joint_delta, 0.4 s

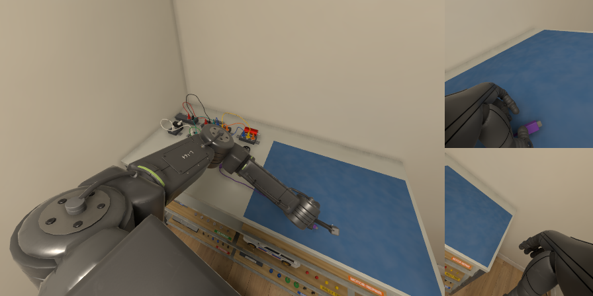R joints 117 113 -93 133 85 -78 20, 344 -420 309, 0 0 -100, 100 1 0, 81, tips 13 -10 103, 18 89 104, 3 90 105, -11 90 102, -24 88 86. L joints 71 14 -109 95 26 -59 118, 486 -74 25, -2 -33 -94, -100 -6 4, 12, tips 14 -22 90, 14 -56 92, 6 -37 62, -8 -34 55, -18 -33 50. Torso joints 803. Base. Head 37 46. Camera 117 46 624, 56 42 -72, 60 -80 0

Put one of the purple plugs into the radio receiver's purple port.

Rt500500500i500500500r500500500 L495501493508459494523501t500501500i501500500m500500500r500500499l501500499 B500500500
